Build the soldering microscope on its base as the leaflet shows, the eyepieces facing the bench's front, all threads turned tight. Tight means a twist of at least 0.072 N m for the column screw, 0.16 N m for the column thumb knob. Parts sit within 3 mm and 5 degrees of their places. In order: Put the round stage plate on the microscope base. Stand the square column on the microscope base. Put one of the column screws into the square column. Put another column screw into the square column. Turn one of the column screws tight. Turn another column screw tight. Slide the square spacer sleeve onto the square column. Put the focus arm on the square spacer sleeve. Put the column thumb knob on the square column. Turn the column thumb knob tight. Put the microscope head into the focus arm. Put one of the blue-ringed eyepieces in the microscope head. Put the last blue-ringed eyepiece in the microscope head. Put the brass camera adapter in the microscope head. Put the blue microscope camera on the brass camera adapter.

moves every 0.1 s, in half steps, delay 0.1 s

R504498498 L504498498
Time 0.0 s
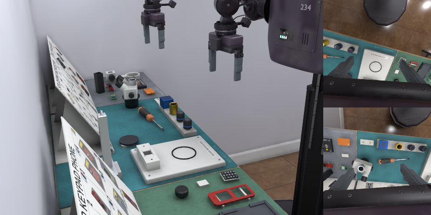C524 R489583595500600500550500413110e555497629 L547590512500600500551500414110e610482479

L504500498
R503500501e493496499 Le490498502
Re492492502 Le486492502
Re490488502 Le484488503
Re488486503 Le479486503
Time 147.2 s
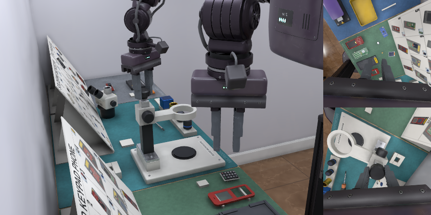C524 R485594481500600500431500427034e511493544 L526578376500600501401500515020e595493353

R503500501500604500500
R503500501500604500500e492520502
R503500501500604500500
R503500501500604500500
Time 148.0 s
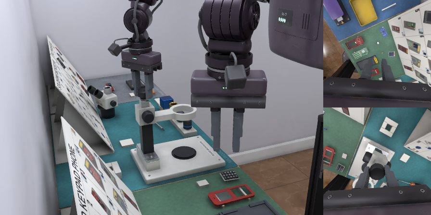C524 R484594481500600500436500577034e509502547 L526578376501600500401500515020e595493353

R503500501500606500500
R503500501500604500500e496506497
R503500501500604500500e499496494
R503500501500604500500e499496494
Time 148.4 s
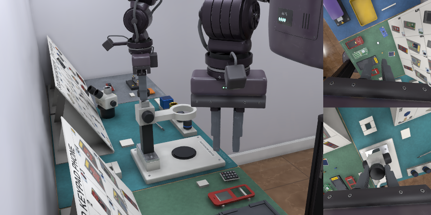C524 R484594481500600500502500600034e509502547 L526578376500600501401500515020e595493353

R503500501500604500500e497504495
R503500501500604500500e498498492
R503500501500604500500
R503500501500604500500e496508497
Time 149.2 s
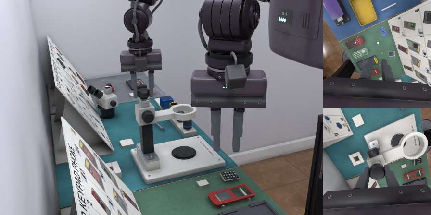C524 R484594481500600500600500494034e509501547 L526578376500600500401500515020e595493353

R502500499500604500500
R502500499500604500500e496508497
R502500499500604500500e499494494
R502500499500596500500
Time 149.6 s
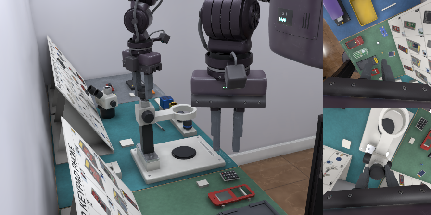C524 R485594481500600500565500424034e509502547 L526578376500600500401500515020e595493353

R503498501500560500500
R503498501500520500500
R503498501500504500500
hold
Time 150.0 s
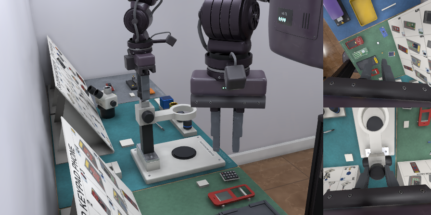C524 R485594481500600500533500406034e509502548 L526578376501600501401500515020e595493353

hold
R502500499500500500512
hold
hold
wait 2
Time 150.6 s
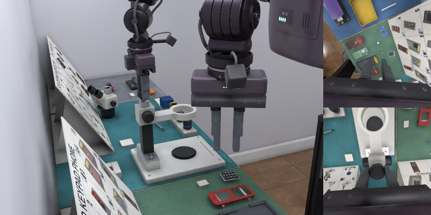C524 R485594481500600500533500406034e509502547 L526578376500600500401500515020e595493353

hold
R504498503500492500500
R504498503500456500500e501488493
R502498504500416500500
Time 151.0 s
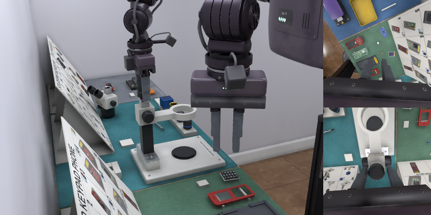C524 R485594481500600500535500406046e509502547 L526578376501600501401500515020e595493353

R502498504500398500500
R501498502500396500500e504482489
R503498501500396500500
R503498501500396500500e503480488
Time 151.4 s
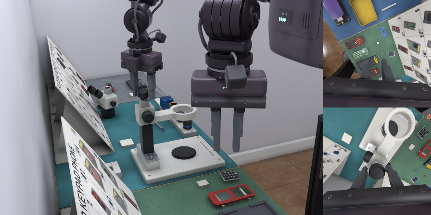C524 R485594481500600500588500453046e510498546 L526578376501600501401500515020e595493353

R503500501500396500500
R501500502500396500500
R501498502500396500500e500498496
R501498502498396501500
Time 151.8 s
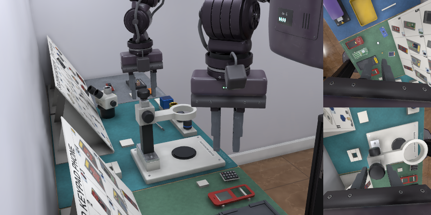C524 R485594481501600500595499531046e511494544 L526578376500600501401500515020e595493353

R504500503500396500500e497504499
R504498503500396500500
R503500501500396500500e497504499
R503498501500396500500
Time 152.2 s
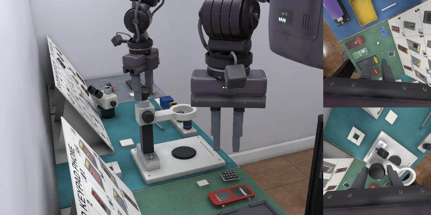C524 R485594481500600500544500590046e511494544 L526578376500600501401500515020e595493353

R501498502500396500500
R501498502498396501500e497504499
R503500501498396501500
R504500503500396500500e496506497
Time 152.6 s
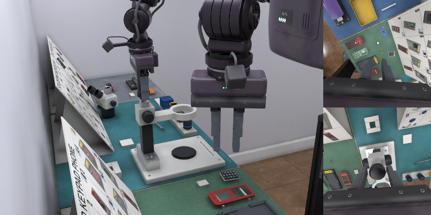C524 R484594481500600500465500594046e511494545 L526578376500600501401500515020e595493353

R501498502501396502500
R501498502500396500500e499500494
R503498501500396500500e496508497
R503500501500396500500
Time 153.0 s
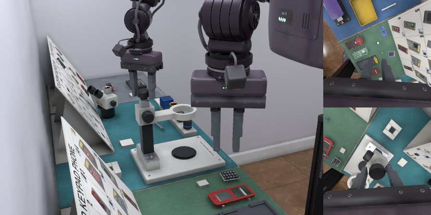C524 R484594481500600500408500540046e511494544 L526578376501600501401500515020e595493353

R503500501500396500500e497500495
R503498501500396500500e498502496
R502498504500396500500
R501498502500404500500
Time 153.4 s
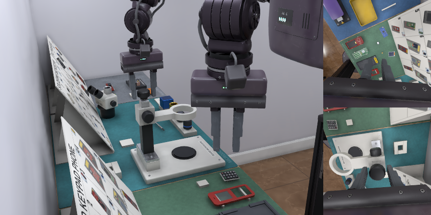C524 R485594481500600500408500462046e511494545 L526578376500600501401500515020e595493353

R503498501500440500500
hold
R501500502500498500500
R501500502500500500460
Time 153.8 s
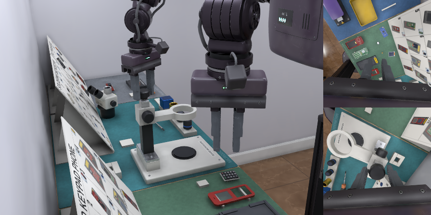C524 R485594481500600500435500424046e511492544 L526578376500600501401500515020e595493353

R504500503500500500460
R504498503500500500460
hold
hold
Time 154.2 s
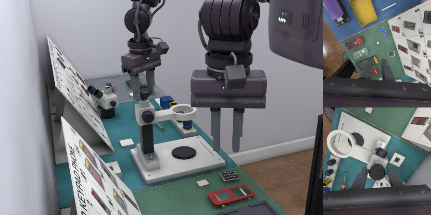C524 R485594481500600500435500424046e512492544 L526578376501600501401500515020e595493353

R501500502500502500465
R501500502500508500500
R501500502500544500500
R501500502500584500500
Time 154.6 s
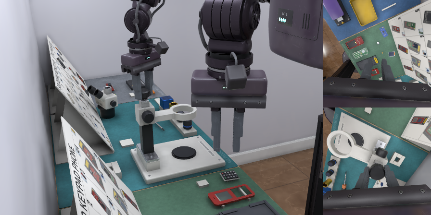C524 R485594481500600500430500429034e511493544 L526578376500600501401500515020e595493353

R501500502500602500500
R501500502500604500500
R503498501500604500500e495516503
R503498501500604500500
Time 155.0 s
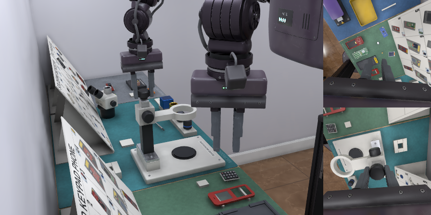C524 R484594481500600500401500488034e510497546 L526578376500600501401500515020e595493353

R503498501500604500500
R504498503500604500500
R504498503500604500500e496514500
R504498503500604500500e498500496
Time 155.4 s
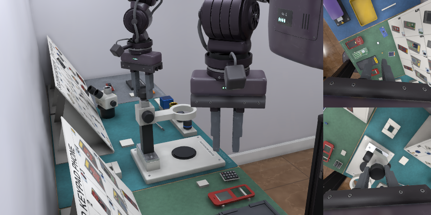C524 R484594481500600500422500563034e509501547 L526578376501600501401500515020e595493353

R503498501500604500500e498494492
R503498501500604500500
R504498500500604500500e498498492
R504498500500606500500
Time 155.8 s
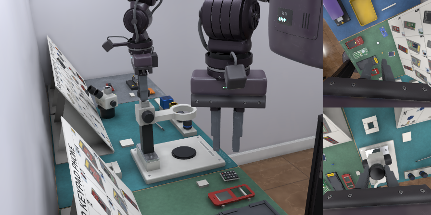C524 R484594481500600500492500600034e509502547 L526578376500600501401500515020e595493353

R504498500500604500500e497506495
R504498500500604500500e499496494
R504498500500604500500e498496492
R504498500500604500500
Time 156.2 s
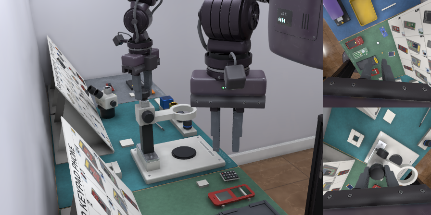C524 R484594481500600500566500575034e509501547 L526578376501600500401500515020e595493353

R504498500500604500500e498500490
R504498498500604500500
R504498498500604500500e496508497
R502498499500604500500e498494492
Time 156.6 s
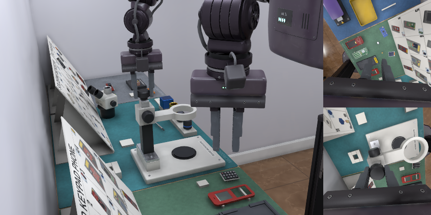C524 R484594481500600500600500504034e509501547 L526578376501600500401500515020e595493353

R502498499500606500500
R502498499500604500500e496508497
R502498499500604500500e500494496
R502498499500598500500
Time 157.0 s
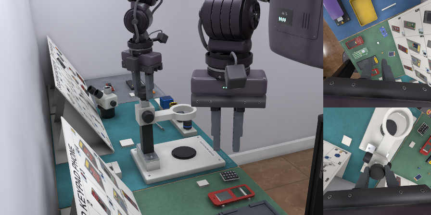C524 R485594481500600500572500431034e509502547 L526578376500600500401500515020e595493353

R502498499500560500500e497502495
R502498499500520500500
hold
hold
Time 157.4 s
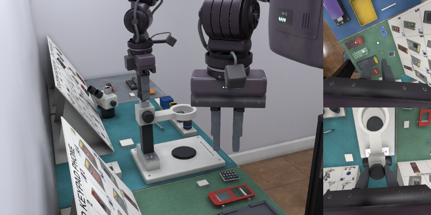C524 R485594481500600500533500406034e509501547 L526578376500600500401500515020e595493353

R502498499500500500512
hold
hold
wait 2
R502498504
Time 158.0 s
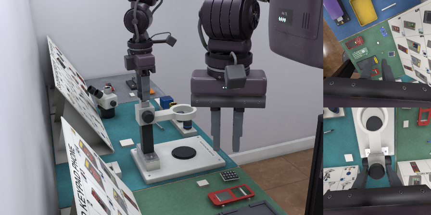C524 R485594481500600500533500406046e509501547 L526578376501600500401500515020e595493353

R502498504500492500500
R502498504500454500500
R504500503500416500500
R503500501500400500500e503480488
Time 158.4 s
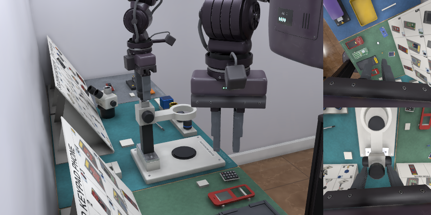C524 R484594481500600500547500412046e509501547 L526578376501600501401500515020e595493353

R503498501500396500500
R503498501500396500500
R503498501500396500500e503482488
R501498502500396500500
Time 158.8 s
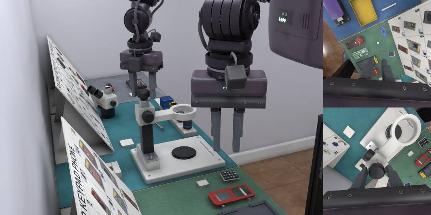C524 R485594481500600500596500471046e510497545 L526578376500600501401500515020e595493353

R501498502500396500500
R503500501500396500500e498500496
R504500503500396500500
R502500504500396500500e497506499
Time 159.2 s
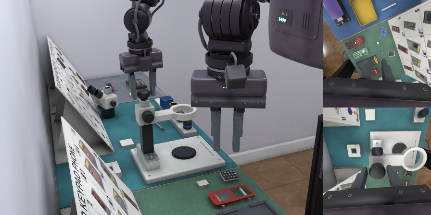C524 R485594481500600500582500558046e511494544 L526578376500600501401500515020e595493353

R501498502498396501500
R503498501500396500500e498502496
R503498501500396500500
R503500501500396500500e498500496
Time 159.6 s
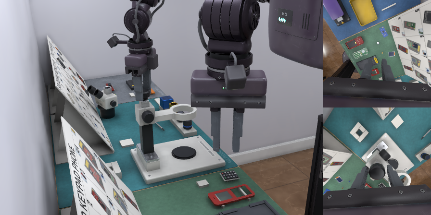C524 R484594481500600500525500597046e511494545 L526578376501600500401500515020e595493353

R503498501500396500500e497504499
R503498501500396500500
R501498502500396500500e496506497
R501498502500396500500
